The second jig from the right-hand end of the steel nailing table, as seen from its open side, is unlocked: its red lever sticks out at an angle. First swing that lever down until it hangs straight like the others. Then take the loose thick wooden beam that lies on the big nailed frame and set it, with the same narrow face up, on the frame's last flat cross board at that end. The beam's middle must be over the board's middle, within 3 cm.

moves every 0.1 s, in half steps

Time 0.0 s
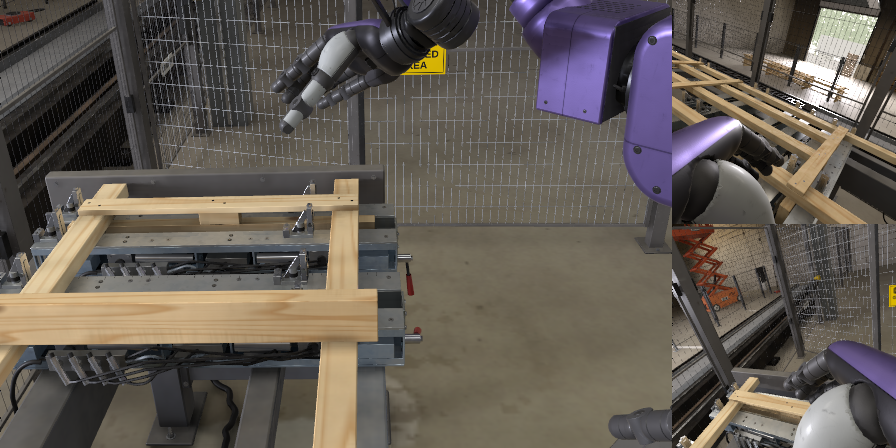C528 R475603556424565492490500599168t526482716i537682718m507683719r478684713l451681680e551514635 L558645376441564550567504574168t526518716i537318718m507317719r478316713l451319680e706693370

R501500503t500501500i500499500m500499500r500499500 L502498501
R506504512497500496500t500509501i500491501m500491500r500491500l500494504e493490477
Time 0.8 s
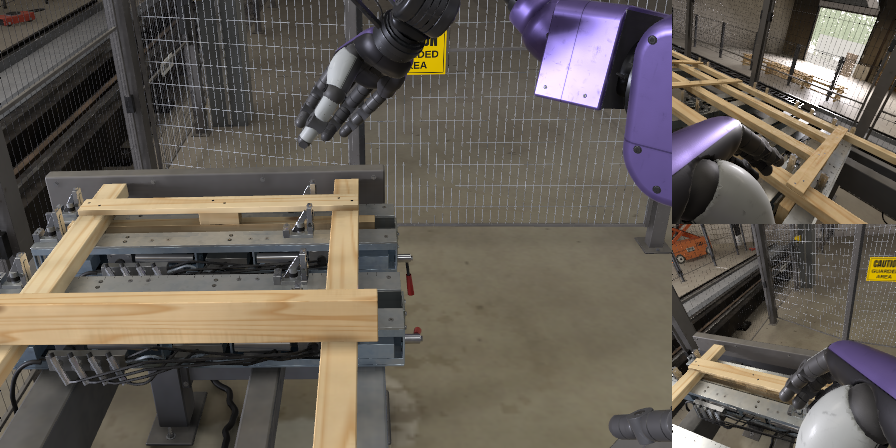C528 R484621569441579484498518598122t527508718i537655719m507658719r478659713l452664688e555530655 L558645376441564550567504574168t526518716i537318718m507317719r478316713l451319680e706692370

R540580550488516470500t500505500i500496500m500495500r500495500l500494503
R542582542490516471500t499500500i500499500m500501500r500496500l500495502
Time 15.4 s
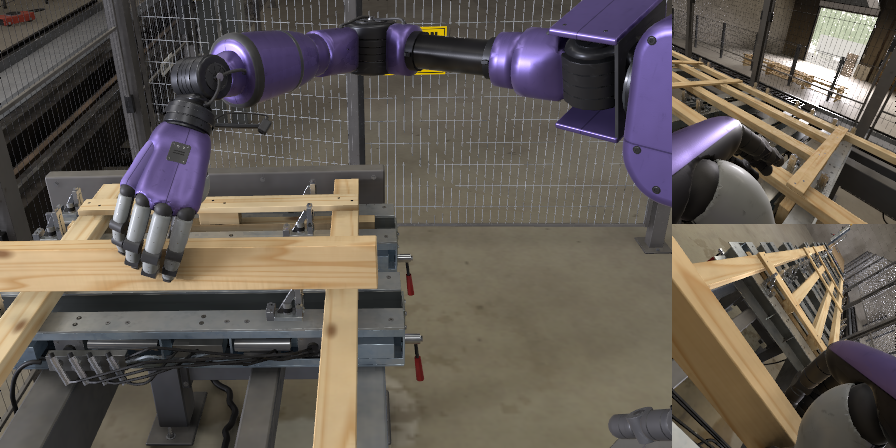C528 R417664524467595500499500400032t528550718i537609720m507608720r478607712l451605691e520600646 L558645376441564550567504574168t526518716i537318718m507317719r478316713l451319680e706693370

hold
hold
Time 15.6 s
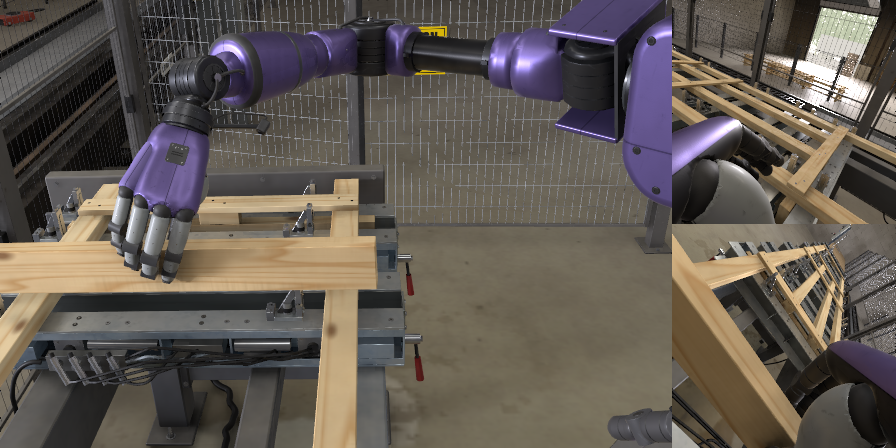C528 R417664523468595501498500400032t528551718i537609720m507608720r478607712l451605691e520600645 L558645376441564550567504574168t526518716i537318718m507317719r478316713l451319680e706693370

R504486502
hold
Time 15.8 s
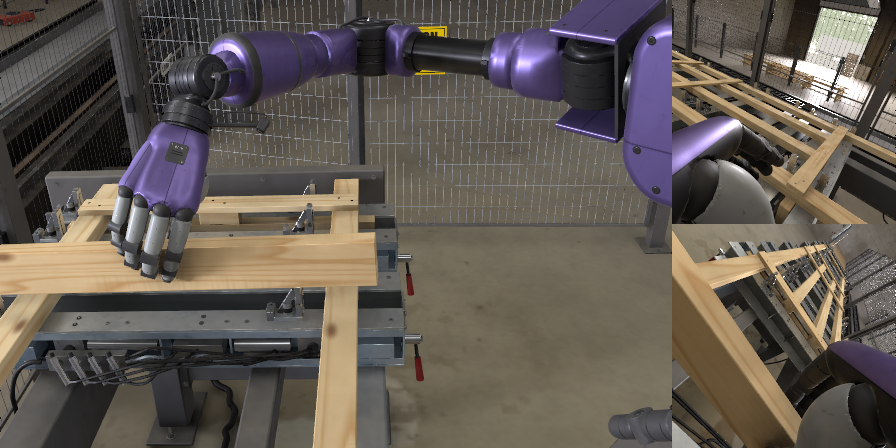C528 R417664524468595501498501400032t528551718i537609720m507608720r478607712l451605691e519600645 L558645376441564550567504574168t526518716i537318718m507317719r478316713l451319680e706693370

R503486499t499526492m500492497
R503484499
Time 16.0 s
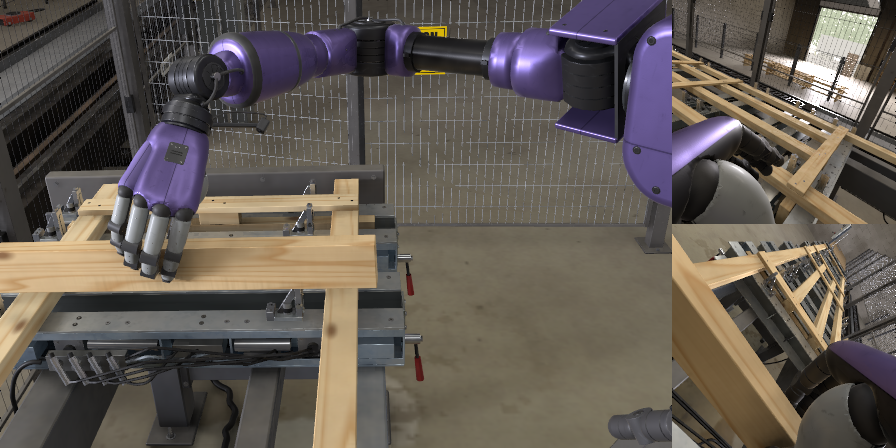C528 R417664524468595501498501400032t528551718i537609720m507608720r478607712l451605691e519600645 L558645376441564550567504574168t526518716i537318718m507317719r478316713l451319680e706693370

hold
hold
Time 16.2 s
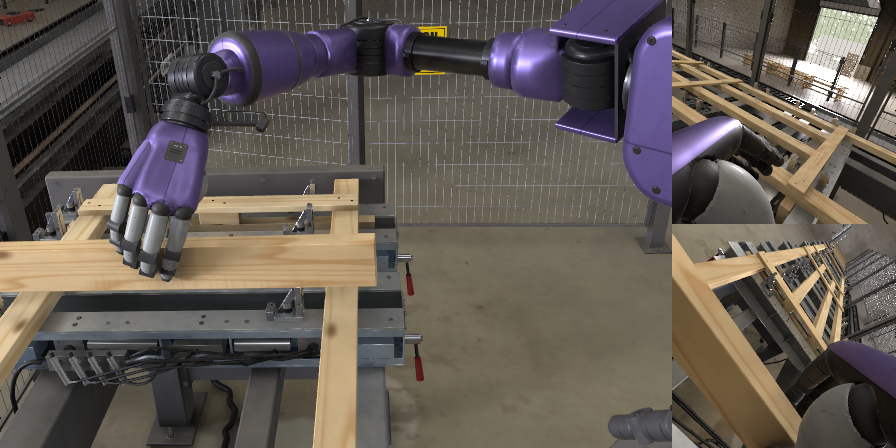C528 R417663523468595501498501400032t528551718i537609720m507608720r478607712l451605691e519600645 L558645376441564550567504574168t526518716i537318718m507317719r478316713l451319680e706693370

hold
R506490520
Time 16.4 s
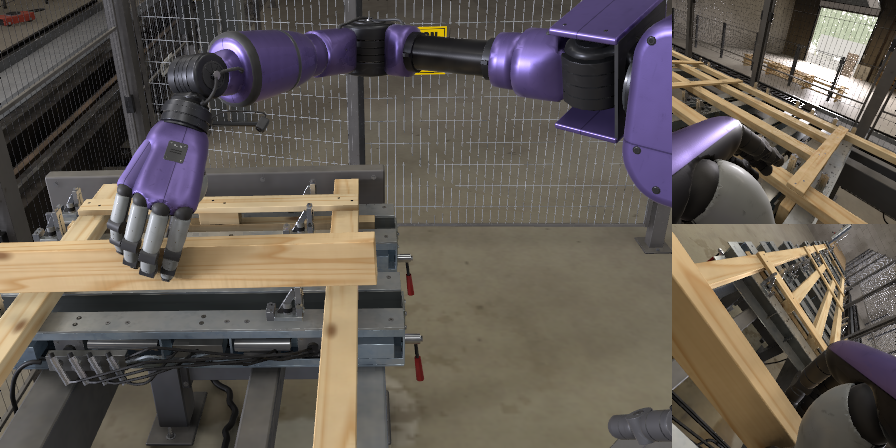C528 R417663523468595501498501400032t528551718i537609720m507608720r478607712l451605691e519600645 L558645376441564550567504574168t526518716i537318718m507317719r478316713l451319680e706693370

R506490543
R506488567499500502500
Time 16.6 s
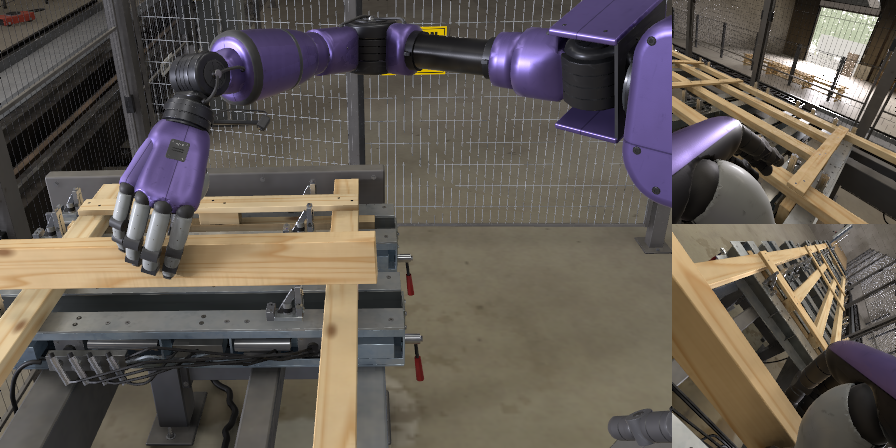C528 R417663527468595502498501400032t528551717i537609720m507608720r478607712l451605691e521599647 L558645376441564550567504574168t526518716i537318718m507317719r478316713l451319680e706693370

R507490583
R506492596500498500500
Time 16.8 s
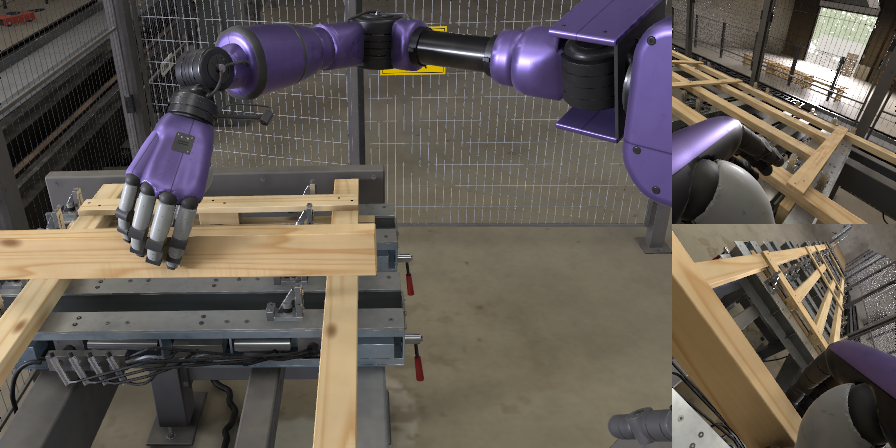C528 R418663535467594501498501400032t528551717i537609720m507608720r478607712l451605691e525597653 L558645376441564550567504574168t526518716i537318718m507317719r478316713l451319680e706692370

R507492603500498500500
R507490607t498526492i499482495r501500500
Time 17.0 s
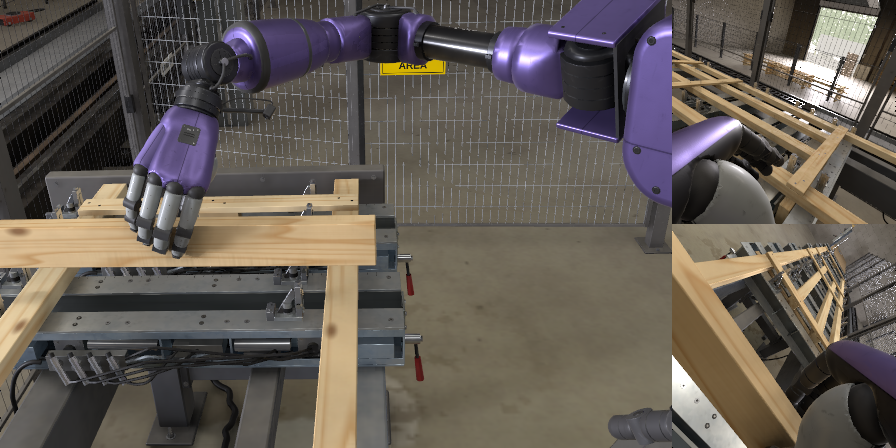C528 R418663546466594500500500400032t528551717i537609720m507608720r478607712l451605691e531595659 L558645376441564550567504574168t526518716i537318718m507317719r478316713l451319680e706692370

R509492608501500498500
R507490607
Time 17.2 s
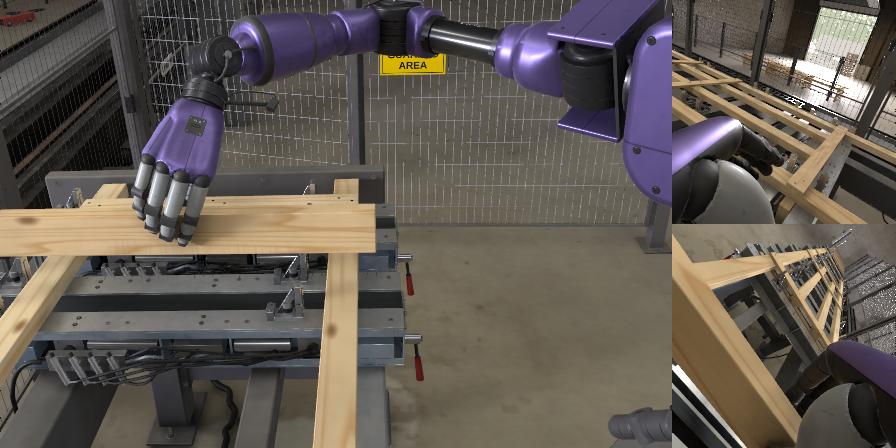C528 R418663554466594500500500400032t528551717i537609720m507608720r478608712l451605691e536592664 L558645376441564550567504574168t526518716i537318718m507317719r478316713l451319680e706692370

R507492607503500499500e514502513 Le496498500
R507494607
